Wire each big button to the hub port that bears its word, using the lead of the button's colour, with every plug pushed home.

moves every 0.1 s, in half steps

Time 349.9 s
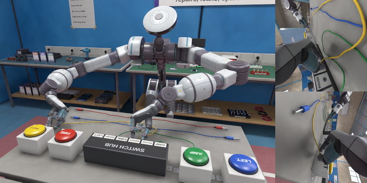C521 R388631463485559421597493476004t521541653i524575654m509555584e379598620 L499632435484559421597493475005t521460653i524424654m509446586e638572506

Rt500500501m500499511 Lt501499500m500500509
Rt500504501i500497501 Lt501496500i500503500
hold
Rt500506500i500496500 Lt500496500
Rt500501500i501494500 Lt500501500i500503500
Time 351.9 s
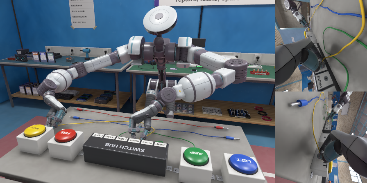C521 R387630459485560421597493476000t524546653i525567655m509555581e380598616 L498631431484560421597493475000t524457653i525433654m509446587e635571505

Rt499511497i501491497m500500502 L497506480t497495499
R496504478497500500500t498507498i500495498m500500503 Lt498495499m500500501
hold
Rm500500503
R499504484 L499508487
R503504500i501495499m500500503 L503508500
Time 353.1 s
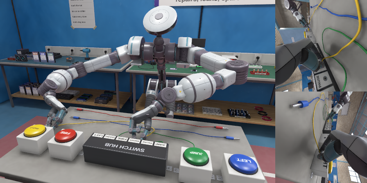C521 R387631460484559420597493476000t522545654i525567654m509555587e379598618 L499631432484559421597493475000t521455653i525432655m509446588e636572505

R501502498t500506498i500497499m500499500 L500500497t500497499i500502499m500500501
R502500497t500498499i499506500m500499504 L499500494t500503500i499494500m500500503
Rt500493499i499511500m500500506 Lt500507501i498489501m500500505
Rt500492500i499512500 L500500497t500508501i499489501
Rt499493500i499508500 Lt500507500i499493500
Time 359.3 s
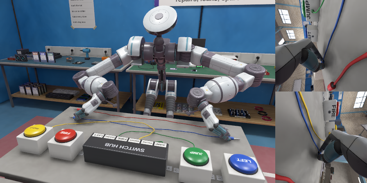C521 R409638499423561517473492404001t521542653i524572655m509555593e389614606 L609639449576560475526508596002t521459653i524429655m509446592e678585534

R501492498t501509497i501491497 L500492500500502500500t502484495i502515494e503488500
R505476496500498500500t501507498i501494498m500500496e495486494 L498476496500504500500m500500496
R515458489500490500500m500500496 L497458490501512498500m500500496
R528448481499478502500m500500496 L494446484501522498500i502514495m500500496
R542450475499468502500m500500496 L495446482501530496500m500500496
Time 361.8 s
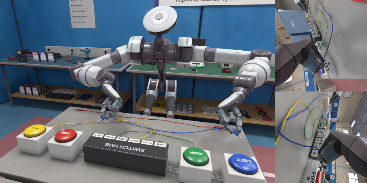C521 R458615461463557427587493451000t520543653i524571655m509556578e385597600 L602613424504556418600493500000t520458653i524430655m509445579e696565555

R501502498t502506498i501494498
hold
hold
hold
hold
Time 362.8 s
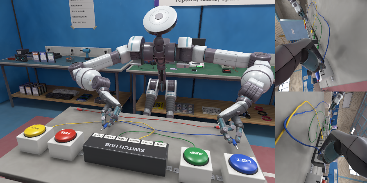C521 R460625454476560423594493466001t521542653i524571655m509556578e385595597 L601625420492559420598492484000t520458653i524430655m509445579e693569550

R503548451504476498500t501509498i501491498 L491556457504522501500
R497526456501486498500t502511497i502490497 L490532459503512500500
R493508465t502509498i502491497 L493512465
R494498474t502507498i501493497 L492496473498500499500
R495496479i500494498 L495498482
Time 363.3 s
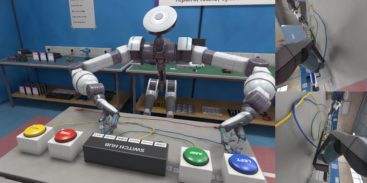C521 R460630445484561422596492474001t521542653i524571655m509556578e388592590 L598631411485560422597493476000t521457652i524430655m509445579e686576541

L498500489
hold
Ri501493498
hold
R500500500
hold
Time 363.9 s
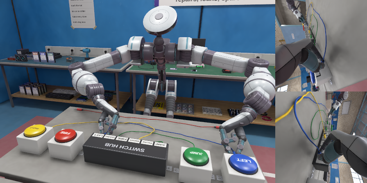C521 R460630444483561422596493474001t521543653i524571655m509556578e388592589 L598631410486560421597492477000t521457652i524430655m509445579e685576540

R500500497t501510498i502490497m500499501 L500500497t504479493i504521492
R499500492t501511497i502488496 L499500492t504476492i504524491
R498500486 L498500486i504524490
R497500483 L497500483t504476491
R496500485t502511497m500501499e504492488 L497500483
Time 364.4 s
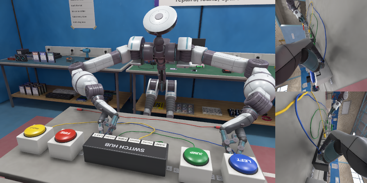C521 R459630442483561422596492474000t521543653i524571655m509555579e389592587 L597631408486560421597492477000t520457653i524430655m509445578e684577539

R496500485500498500500t501513496i502487496 L498500486
R496500488t502515496i503485495 L499500487
R499500492t502518494i503482493
Rt502520493i503480492
Rt502522492i503478491 L500502497
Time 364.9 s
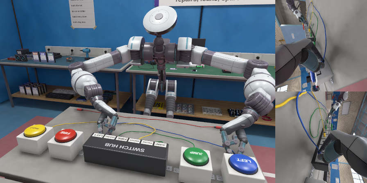C521 R459630440484561422596492474000t521543653i524570655m509556578e389591586 L597630406486560421597493477000t521456652i525430655m509445578e683577537

Rt502525491i504476490
Rt502519494i504481493 Lt503482494i503518493
R500502497t500506498i501494498 L501502498t501494498i501506498
R500502500t500499500i500501500 L502502501t500501500i500499500
R502502504 L502502504
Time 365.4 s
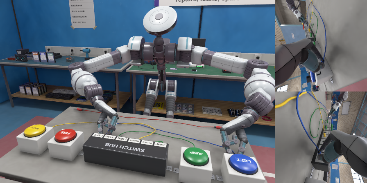C521 R459630440484561422596492474000t521543653i525571655m509556578e389591586 L597631406486560421597493477000t521457652i525429655m509445578e683577537

R503502507t500499500i499501500 L503504507t500501500
R504504515 L504504515500502500500i500500499
R506506519500498500500t501498500i500502500 L508506520t501503500i500498500e512494514
R506506519 L507504517i500498500
R505504511i500502499 L503502510i500499500
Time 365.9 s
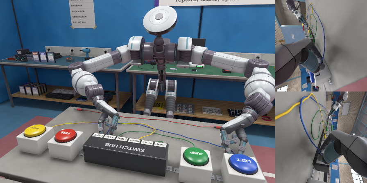C521 R460631443485561422597492475005t521540653i524573655m509556578e388592588 L598632409485560422597492476004t521460653i524426655m509445578e685577540

R502504504i500501500 L499504504t500499500
Ri500502500m500500502 Li499498500m500501505
R500500500t500501500m500497506 L500500500m500500507
Rm500498510 Lm500501506
Lt500500501m500503506
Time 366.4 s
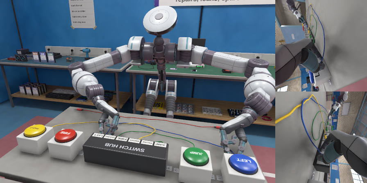C521 R460631444485561422597493475005t522540653i524576655m509554582e388592589 L598632410485560422597492476005t521460653i524424655m509445584e685577540

Rt500503500i500497500m499501509 Lt500498501i500505500m499500508
Rt499505500i500496500 Lt501496501i501506500
Ri500496500 Lt501494500i501506500
Rt499499500i500496500m500500501 Lt500494500i501506500
Ri501496500 Lt500498499i500502499
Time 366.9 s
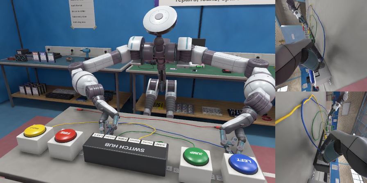C521 R460631444485561422597493475000t521543654i524572655m508555593e388592589 L598632410485560422597492476000t522456654i524429656m508445592e685577540

Ri501495500 Lt500494498i501507497m500500499
Ri500495500 Lm501500497
Rt500502500i500497500 Lt500492498i501508498m501500496
Rt501510497i501494497m500500498 Lt500492498i501508498m500500496
Rt502516495i502489495m500499496 Lt501491498i502509498m500500496
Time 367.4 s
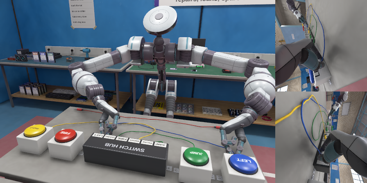C521 R460631444485561422597493475000t521541654i525567655m508555593e388592589 L598632410485560422597493476000t522454653i524431655m509445589e685577540

R500500497t501517495i502488495 L500500497t501490497i502510497m500500496
R499500494t501516495i502486494m500500496 L499500494t501489497i502511497m500500496
R498500489t501513497i502488496m500500496 L498500489t500488496i501512496m500500496
R497502483t501515495i502485494m500500496 L496502485t501487496m500500496
R494502477t501518494i503483493m500500496 L493502478t501486495i502514495
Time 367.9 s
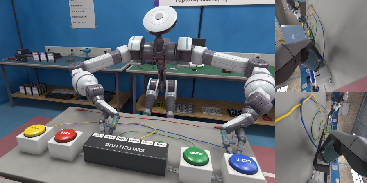C521 R460631443485561422597492475000t523545653i525567654m508554586e389592588 L598632409485560422597493476000t522454653i525432655m509445582e685577540

R492502473t501520493i504480492m500500496 L493502475t501485495
R493504471t501522492i504478491m500500496 L492504473t501484495i503515494
R494502474t502524491i504476490m500500496 L496504475t501483495i503516494m500500501
R496504475m500501497 L496502478t501482494i503517494
Ri503476489 Lt500482494i502518493
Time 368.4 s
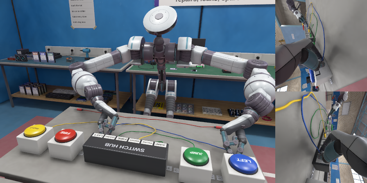C521 R459630441485562423597493475000t524545653i525566654m508554580e390592586 L597631406485560422597493476000t523453653i526432655m509445582e682578537

Lt500481493i502519492
Lt500480493i503520492
hold
R495506479 L497504480t500478492i503522491m500500499
R499506492 L499506494
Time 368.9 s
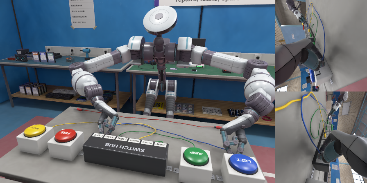C521 R459630441485562423597493475000t524544653i526565655m508555579e390592586 L597631406485561422597493476000t524453653i526432655m509445582e682578537

R501506506 L503506507t500477491i503524490
R503506507 L503504507
Lt502475490i505526489m500499498
Rt502523492i503479491m500501499 Lt502481493i504520492
Rt503525490i504477489 Lt502484495i503517494m500499498
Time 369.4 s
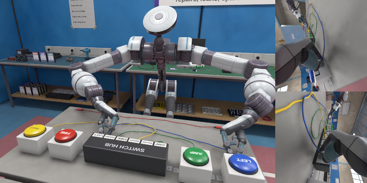C521 R459631441485561422597492475000t522545653i527566655m508555579e389592587 L598632407485560421597492476000t521453653i525432655m509444580e683578538

Lt502482494i503519493
Lt502479492i503522491
R502498501 Lt503476491i504524490
Rt504522492i504479491m500500501 Lt503479492i504521491m500501501
R501498498t503510497i501493496m500498504 L500500500t502491496i501508496m500501506
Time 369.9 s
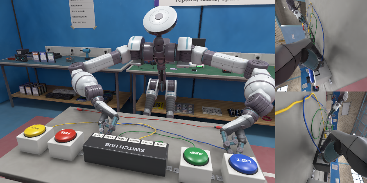C521 R459631442485561422597492475000t519546652i525566654m508556579e389592587 L598632407485560421597492476000t520452653i528434655m509444579e683578538

Rt502496500i499509500m500500508 L498498499t502506499i497492499m500500507
Rt502491501i498514501m500499508 Lt502511500i497487500m500502510
R501498498t501491501i498514501 Lt502512501i497487500m500501509
Rt501492501i499508501m500500503 Lt500508501i498492501
R499492504t500497500i500502500m500500503 L502492504t500502501i499498501
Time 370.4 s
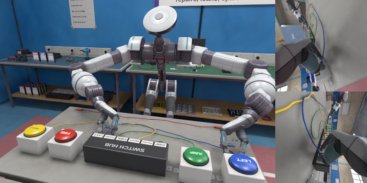C521 R460631441485561422597492475011t521536653i523580655m508555588e389592587 L598632407485560422597492476011t522464653i523420655m509446592e683578538

R503480517t501500500i500499500 L504480515i500501500e512482511
R497466535500506500500t500501500m500500503 L506468533500494500500t500499500
R486460558502516501500m500500503 L506462553500484500500
R475466570502524501500 L505468562499476502500
R469478569502528501500 L501478557499472502500
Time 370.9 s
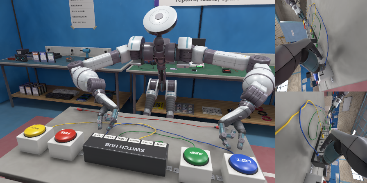C521 R457624452477561424594493466011t522536653i523579655m508555592e385591595 L599625416493560420599493485010t522463653i523421655m509446593e690571546

R465488561502528501500 L499490550500472503500
R464494555502528501500 L498496545500472503500
R465496554502528501500 L499496546500472503500
R467496557502528501500e486500541 L498494548500472503500
R460498564502532501500 L500494552500468503500
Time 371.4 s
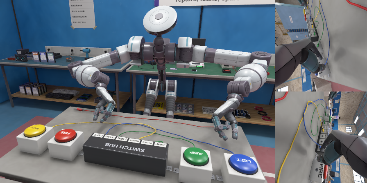C521 R447622467459562433583494445011t522536653i523579655m508555593e381593608 L600623428511560421599495509010t521463653i523421655m509446593e696568554

R454500573502538501500 L500496559500464503500
R450502578503540500500 L501496562499460502500
R451502580504542501500 L500496563499460502500
R448504581503542502500 L500500563500460503500
R449504579503542502500 L501502562500460503500
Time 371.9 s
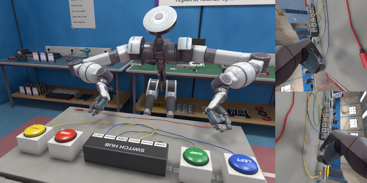C521 R434622487440563451560495420010t522536653i523579655m508555593e377593620 L601622444534561428591497541010t521463653i523421655m509446593e698571558

R448504578503540502500 L501502562499460502500
R448504578503542502500e491484530 L500504563499458502500
R446506580504542501500e494486530 L500504563500458503500
R448504578504542501500e493486527 L500504563500460503500
R445506579506542502500 L501504562502460501500
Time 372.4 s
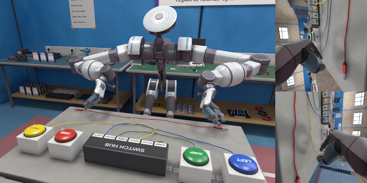C521 R420622508427564476529497404010t522536653i523579655m508555593e375590630 L602622460555561443572500569010t521463653i523421655m509446593e696573555

R446504577505540503500 L502504560502460501500
R453504567505536503500 L500504552500464500500
R462504554504530501500 L501504544501470498500
R475502536504520501500 L501504530503478500500
R485502521503512502500 L501504516503488500500
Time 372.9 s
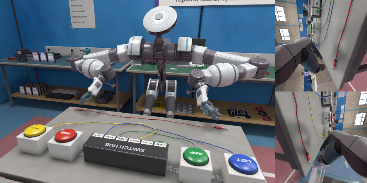C521 R410623524423563498502499400010t522536653i523579655m508555593e374587636 L603623473567562460551501586010t521463653i523421655m509446593e691577548

R493502510502506501500 L501502506
L499502502501498498500
hold
hold
L500500500
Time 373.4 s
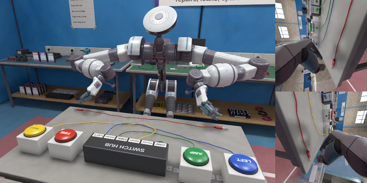C521 R409623526422563501499500400010t522536653i523579655m508555593e374587636 L603623474568562462549500587010t521463653i523421655m509446593e690577546

hold
hold
R497508500500506500500 L501508498500494500500
R496516499497512500500 L504518498497488500500
R493530500494520501500 L506532495493480503500e479516478
R491538499492526501500 L509540491493476503500e477518474
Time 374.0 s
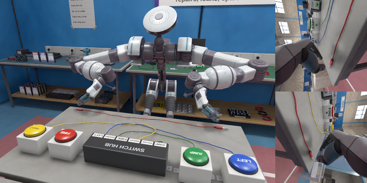C521 R408627526423563507489497401010t522536653i523579655m508555593e375590633 L604627474571562467540503592010t521463653i523421655m509446593e688579544

R491542499492528501500 L509544491493474503500
R491540499493526503500 L507542493493478503500
R494536501496518502500 L505536496496484502500
R497530500 L503530500
R499526502499502502500e502504497 L500524500
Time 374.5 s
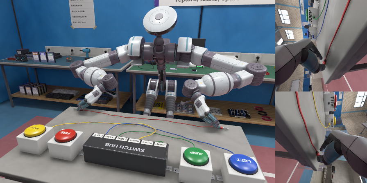C521 R406636526424563516474493404010t522536653i523579655m508555593e377598628 L606637473574563475526507596010t521463653i523421655m509446593e683585539

R500522500 L502522501
R500514500 L500514500
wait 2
R500500500t502502500i500498500 Lt502499500i500501500
Rt502505500i501494500 L501498498t502496500i501504500
R498498499
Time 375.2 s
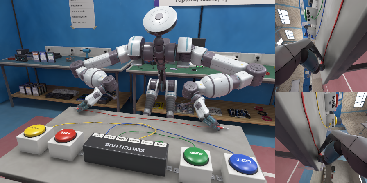C521 R406638527423562516474493404008t520538653i523577655m508555593e378598627 L606639473574563475527506596008t520462653i523422655m509446593e683586540

R498500499t501505500i501494500 Lt501496500i500504500
Rt501505500i501494500 Lt500496500i500504500
Rt500504500i500494500 Li500504500
Rt501503499i500496499 Lt500496500i500504500
R500498500t501508497i501491496m500500497 L498498499t500499499i500502499
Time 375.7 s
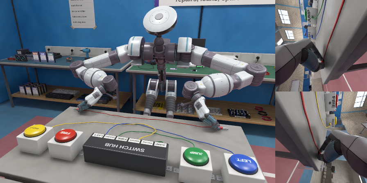C521 R406638526423562516474492404001t521542654i524572656m508555593e378598627 L606639473574563475527507596001t521458653i524427655m509446593e683586540

R502484497500498500500t502514495i502486494m500499496 L496484499500502500500t501495498i501505498m500500498
R504468491500494500500t502510497i502490496 L487466498498506499500t502491497i502509497m500501496
R509452477500484500500t501506498i501495498m500500496 L460450494498516499500t502490497i502509497e489482485
R514448463499474502500m500500496 L431450491500526497500t501490497i501509497m500500496e476484471
R516454453499466502500i501494498m500500496 L405456485501532498500t501490497i501509497m500500496e464490460
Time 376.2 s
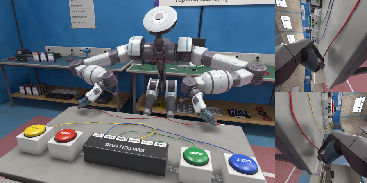C521 R407631523422562510481492402000t521542653i524571655m509554587e377595627 L601631472572562469534507594000t521457652i525428654m509447589e681583537

R518466449499462502500t501508498i501492498m500500496 L394466484502534497500i501510497m500500496e456498455
R518472447499460502500t501510497i501490497m500500496 L389468481500536497500t502489497m500500496e452498454
R520474448499460502500t502511497i502489496m500500496 L391472482500538497500t502487496i502512496m500500496e454496458
R518474447499460502500t502513497i502488496m500500497 L391474482500538497500m500500496e457492460
R518476447497460500500t502514496i502487495m500501497 L391476482500538497500t502486496i502513495m500500497e456492462
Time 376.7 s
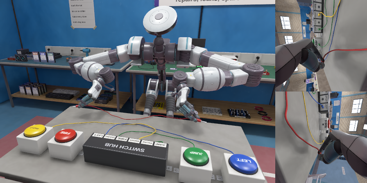C521 R412623509422560485513492401000t521542653i524570654m509554581e375591629 L574623467562560449561505579000t521456652i524429654m509446583e669582525

R518480447498458499500 L390478479498538499500m500499497e454496465
R518484447498458499500i502486495m500501499 L390482479501540498500e459496468
R516486445497458500500t502514496 L390484479501540498500e456492469
R516490445499460502500 L390486479501540498500e457492470
R516490445499460502500 L388490478498540499500e455492471
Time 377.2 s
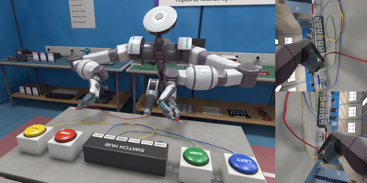C521 R417618493432559457549492413000t521543653i524570654m509555579e374587631 L542617461541559430585503553000t521456653i524429654m509445579e657580516

R516492445497458500500 L388490478498540499500e454492472
R515494444498458499500 L388492478500540500500e452492474
R512494445500460500500 L388492478501540498500e452492474
R515496444500460500500 L390496476501542498500e450488474
R514496446499460502500 L392496476498540499500e451488476
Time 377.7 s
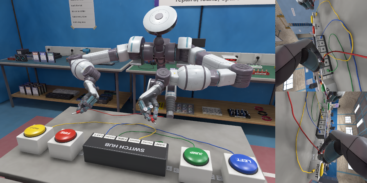C521 R422616480447558438573493432000t521543653i524571654m509556579e374584628 L516615456520558421597501525000t521456653i524429654m509445579e643578509

R512496452497464500500 L407496479500536500500
R509496460497472500500 L424498483500530500500
R506498475498482499500 L453496487500520500500
R504500488t502512496i502489496 L477500494
Rt502507498i501493498m500500499
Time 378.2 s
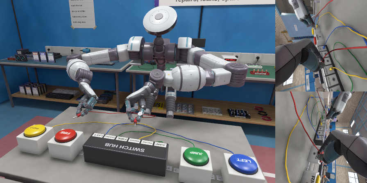C521 R425615469464557426587493451000t521543653i524571654m509556579e375582623 L495614451501557418600499500000t521456653i524429654m509445579e635575505

R500500500500498500500t502506499i501495499 L497502500502502501500
hold
Ri501494498
Rt501506498m500500501
hold
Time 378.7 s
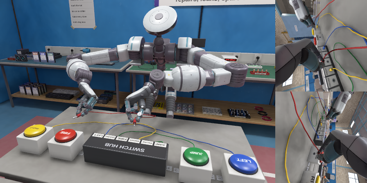C521 R425615469464557426588493452000t521543653i524571655m509556578e374582623 L495615451500558418600500499000t521456653i524429654m509445579e635576505

hold
hold
R503512492503496500500 L496512495500506500500
R504526483503488500500 L491528489503512500500
R508544471506478499500 L482550480506520499500
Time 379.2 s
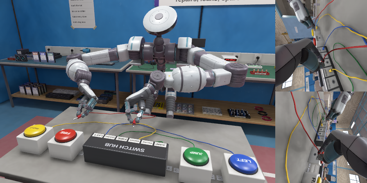C521 R426617468467558425589493455000t521543653i524571655m509556579e375582622 L494617450497558419600500496000t521456653i524429654m509445579e635576505

R506556463507474497500 L475562473507526500500e492498497
R506556453507474497500t501507498i501493498e516532453 L473562466507526500500
R503548451507476497500t501506498i501494498 L476550461504522501500
R499530456t501507498i501493498 L483530461504514501500
R495512462t501506498i501494498 L490512466
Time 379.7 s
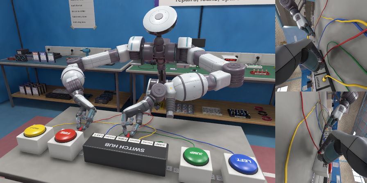C521 R427630457483563424596493473000t521543653i524571655m509556579e379588610 L488630442483562423597500478000t521456653i524429654m509445579e631575504

R495500472 L492498473500502500500
R495496479500500500500 L494500481
L498500486
hold
R500502500
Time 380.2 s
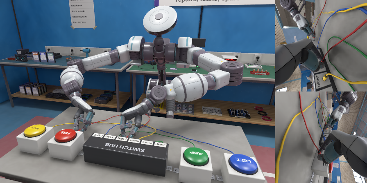C521 R426630452484563424596493474000t521543653i524571655m509556579e380589606 L486630437482562424597500477000t521456653i524429654m509445579e628573503

R500500500
hold
hold
R499500494t501508498i501492498 L499500494t503484495i502515495m500499500
R498500489t501510497i501490497 L498500489t504477492i504521492
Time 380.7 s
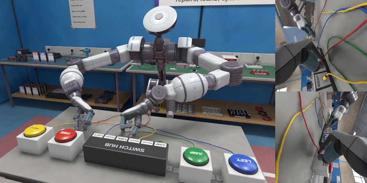C521 R426630452483563424596493473000t521543653i524571655m509556579e380590606 L486630437482562424597500477000t521456652i524429654m509445579e628573503

R496500485t501511497i501489497 L498500486t504477491i504522491
R496500485 L496500485t504477491i504523490
R496500485 L496498485
R496498485t501513496i502487495 L497498483i504523491
R495500489500498500500t502516495i503485494
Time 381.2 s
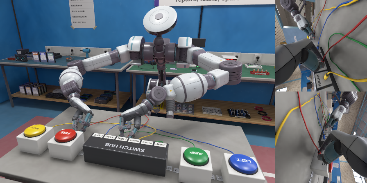C521 R425630449484563424596493474000t521543653i524570655m509556579e382591603 L485630434482562424597500477000t521455652i524429654m509444579e626572502

Rt502519494i503482493
Rt502521493i503481492
Rt503523492i504478491
Rt503524491i504477490
R500502497t501512496i502488496 Lt502488496i502512496
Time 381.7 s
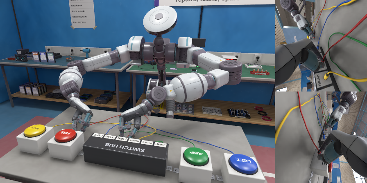C521 R425630448484563424596493474000t521544652i524570654m509556579e382591603 L485630434482562424597500477000t521455652i524429654m509444579e626571502

R500502500t500499500i499500500 L501502498t500499500i500501500
R500502503i500501500 L502502501t500501500i500499500
R502504504t500499500 L502504504
R503504510i500501500 L503504510500502500500t500500499i500499500
R505506518t500499500 L503506517t501501500
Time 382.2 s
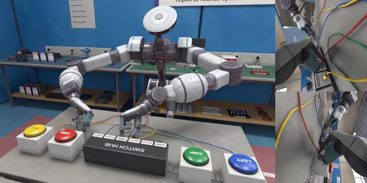C521 R426630449484563424596493474003t521541653i524572655m509556579e381591604 L486631435481562424597500476002t521457652i524426655m509444579e627572502

R505506521500498500500i500501500e493494517 L503504520500502500500i500499500
R506506516t501499500 L501506516i500500499
Ri500501499 L501502508i500500499
Ri500502500m500500502
R500500500m500501505 Lm500500501
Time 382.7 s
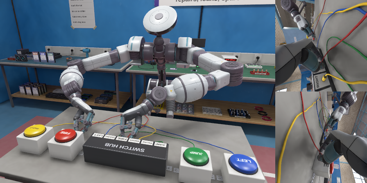C521 R426631452485563423597493475005t521540653i524574654m509556580e380590606 L486631438481562424597500475003t522458653i524426654m509444579e628573503

Ri500502500m500500506 Lt500501500i500499501m500499504
Rm500496507 Li500498501m500502508
Ri500499500m500498510 Lt500500501m500501513
Rt500504501i500498501 Lt500497500i500503500
R501500498i500497501m500502504 Lt500496500i500505500
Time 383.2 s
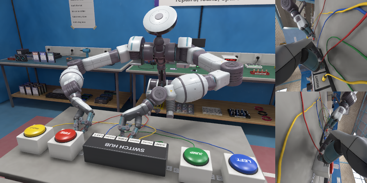C521 R426631452485563424597493475002t522541653i524574655m509554593e380590606 L486631438481562424597500475002t522458653i524426655m509445593e628573503

Rt500504500i500496500 Lt499495500i500505500
Rt500499500i501494500 Lt500499500i501505500
Ri501494500 Lt500497499i501504499m500500499
Rt500507498i501495498 Lt501495498i501506498m500501497
Rt501518495i502488495m500500497 Lt501492498i501507498m500501496
